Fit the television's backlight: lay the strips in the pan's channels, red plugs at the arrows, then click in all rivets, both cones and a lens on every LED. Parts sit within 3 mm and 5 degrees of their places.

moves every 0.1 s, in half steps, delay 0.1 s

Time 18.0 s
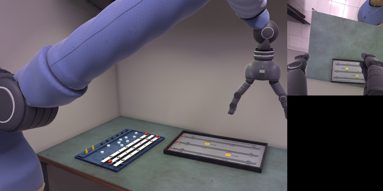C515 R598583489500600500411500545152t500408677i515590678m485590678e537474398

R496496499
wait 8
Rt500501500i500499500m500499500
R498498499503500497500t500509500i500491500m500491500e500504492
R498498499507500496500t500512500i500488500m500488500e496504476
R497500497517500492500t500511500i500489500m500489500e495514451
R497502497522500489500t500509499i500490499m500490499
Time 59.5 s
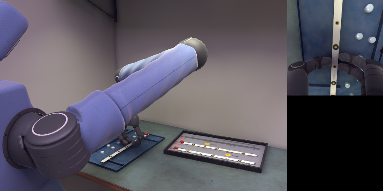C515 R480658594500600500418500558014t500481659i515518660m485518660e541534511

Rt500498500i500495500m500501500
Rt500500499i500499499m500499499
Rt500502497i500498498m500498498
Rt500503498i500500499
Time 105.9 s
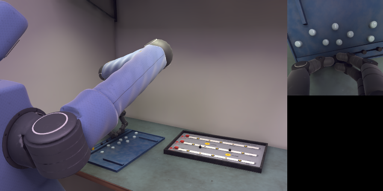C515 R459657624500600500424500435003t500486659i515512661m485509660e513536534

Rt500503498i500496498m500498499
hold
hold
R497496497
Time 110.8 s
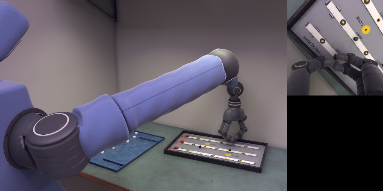C515 R608654588500600500405500470000t500486659i515513661m485505658e561542489

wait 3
R496500499
R498504499
R498506499
R497504497
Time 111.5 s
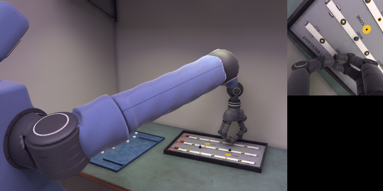C515 R608655588500600500405500470000t500486659i515513661m485505658e561542489

R497500497
hold
hold
hold
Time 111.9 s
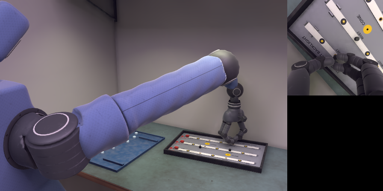C515 R608655588500600500405500470000t500486659i515512661m485505658e561543489

R498498499t500510495i500488493m500496498
R500498500t500517490i500482489m500491495
Rt500520487i500480487m500489493
Rt500521486i500478486m500490494
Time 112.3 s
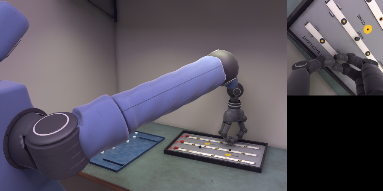C515 R608655588500600500405500470000t500487659i515513661m485501656e561543490

Ri500476485
hold
Rm500492495
hold
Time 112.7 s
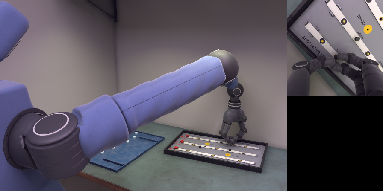C515 R608655588500600500405500470000t500488659i515514662m485500656e561543490

hold
R499504498
R499506498
R498510499
R498512499
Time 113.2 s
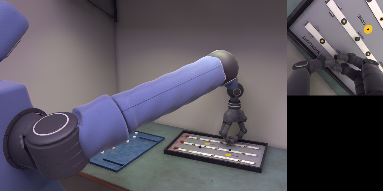C515 R608656588500600500405500470000t500488659i515514662m485499656e561543490

R499512498
R499510498
R499504498
R499498498t500519488i500474483
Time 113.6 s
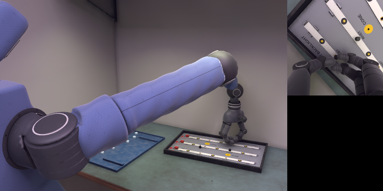C515 R608656588500600500405500470000t500489658i515515662m485499656e561544490

hold
hold
R498498499
hold
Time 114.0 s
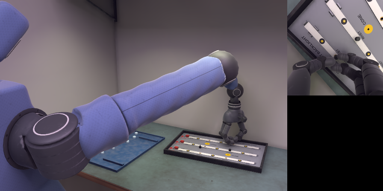C515 R608656588500600500405500470000t500489659i515515662m485499656e561543490

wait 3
Rt500510494i500485492m500496497
Rt500500499i500499500m500499500
Rt500498500i500501500m500502500
Rt500497500i500503500m500503500
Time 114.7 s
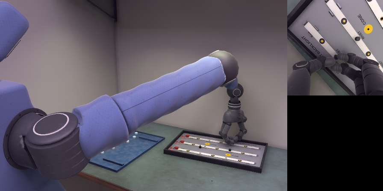C515 R608656588500600500405500470000t500489659i515515662m485499656e561543490

Rt500496500i500505500m500504500
Rt500493500i500508500m500513502
Ri500504499m500514503
Ri500500499m500513503
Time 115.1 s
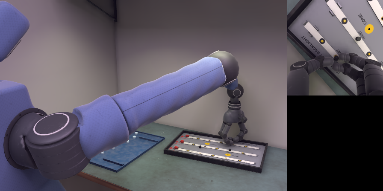C515 R608656588500600500405500470008t500483659i515520662m485507657e561543490

Ri500497498m500508502
hold
hold
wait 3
R497490497
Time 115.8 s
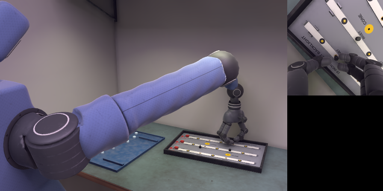C515 R608656588500600500405500470015t500480659i515518660m485517660e561543490

R497482497
R490480491
R480488482
R481504480
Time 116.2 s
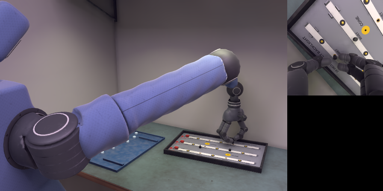C515 R607654587500600500405500470015t500480659i515518660m485517660e562542488

R489522489
R499532498
R500536500
R500536500t500495506e495524519
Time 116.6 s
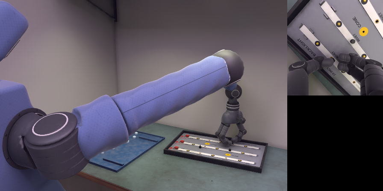C515 R606656585501600501405501470011t500485654i515518660m485517660e564542485

Rt500493508
Rt500491511
Rt500489513
Rt500487514
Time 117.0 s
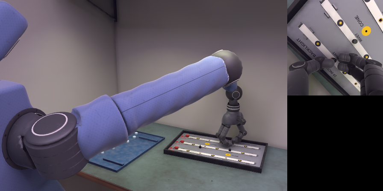C515 R606658586501600501405501470008t500487650i515518660m485517660e563543486

Rt500486515
R495518495t500485516
R495506495t500484517
R497496497t500483517
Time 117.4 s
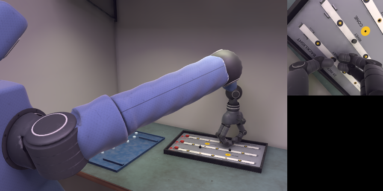C515 R606657586501600501405501470010t500485652i515518660m485517660e563543486

R499488498t500482515
R501476504499496502500t500499500
R507482512500494500500t500504496
R506488514500494500500t500509492
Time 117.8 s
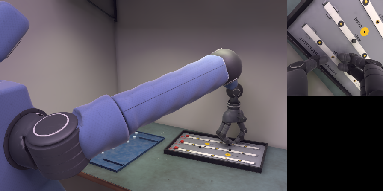C515 R607655586500600500405500468024t500471666i515518660m485517660e562541487

Rt500507494
hold
hold
hold
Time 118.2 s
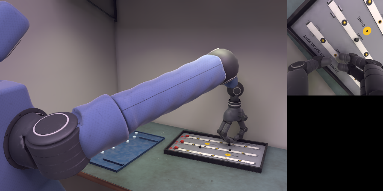C515 R608654588500600500406500466015t500480659i515518660m485517660e561542489

hold
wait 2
R496486501
R491476502
R477470508
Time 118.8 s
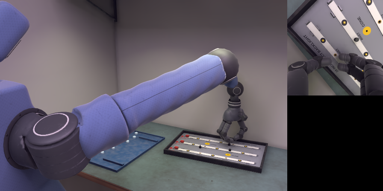C515 R608653588500600500406500466015t500480659i515518660m485517660e561541489

R463470513
R463480513
R473490509
hold
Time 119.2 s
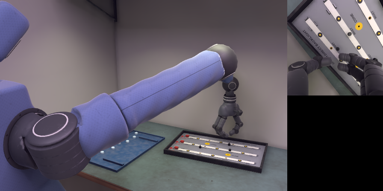C515 R602648591500600500406500466015t500480659i515518660m485517660e560538490

hold
hold
R496496499
hold
hold
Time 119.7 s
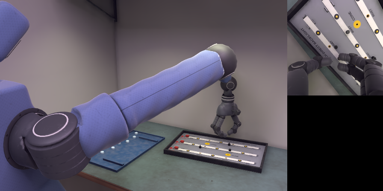C515 R600648591500600500406500466015t500480659i515518660m485517660e559538490

hold
R497492497500498500500t500496500i500504500m500505501
R497486495500492500500
R498484491500484500500i500504500
R499486487499476502500m500502500
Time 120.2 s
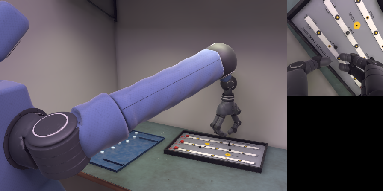C515 R600647591499600500407499462022t500477659i515521660m485521660e559537490

R500490485497472503500
R500494484497468503500
R498494485497466503500e489492509
R500494484497466503500
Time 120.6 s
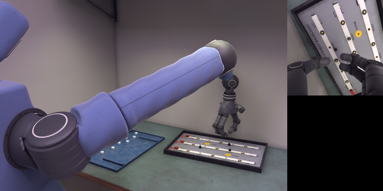C515 R601646588497600498418497442024t500476659i515522660m485522660e559535489

R498494483497468503500
R498500483498468501500
R500502484498466501500
R500504484497466503500
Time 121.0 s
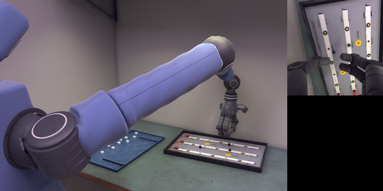C515 R601645585496600496433494426024t500476659i515522660m485522660e558531489

R497506487498472501500e498518516
R496508491498476501500e501526513
R498512493498484501500
R497514495500492500500
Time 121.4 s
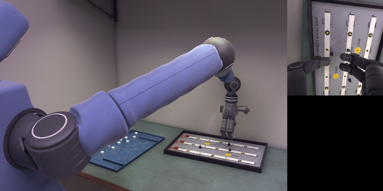C515 R601648582496600493453491412024t500476659i515522660m485522660e557532490

R497508497
R498498499500500500500
hold
R496496499
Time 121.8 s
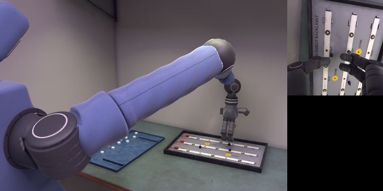C515 R601650582496600492455491411024t500476659i515522660m485522660e558534490

hold
hold
hold
R499508498
